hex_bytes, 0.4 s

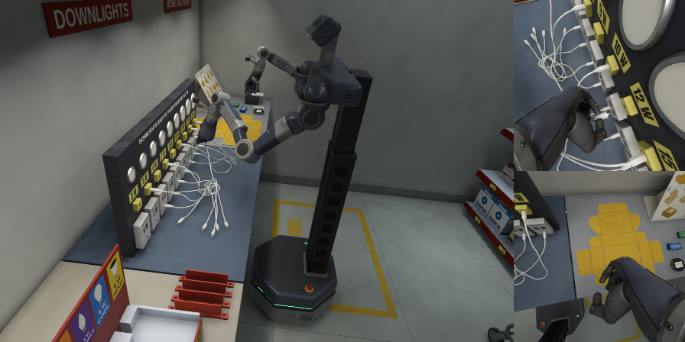R 23 550 1791, 23 82 -53, -65 53 54, 10, tips 17 29 107, 18 65 108, 7 43 74, -10 40 66, -22 39 60. L -236 675 1423, -41 76 51, 7 -53 85, 0, tips 17 -35 106, 19 -56 108, 7 -45 63, -10 -43 56, -22 -42 51. Base. Camera 850, 4 50 86, 100 -8 0

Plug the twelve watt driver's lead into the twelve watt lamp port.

800800800800800800E4C8008008008008008008008008008008008008008008008218008148037F37F9FFF800800800800800800800800800800800800800800800800800800
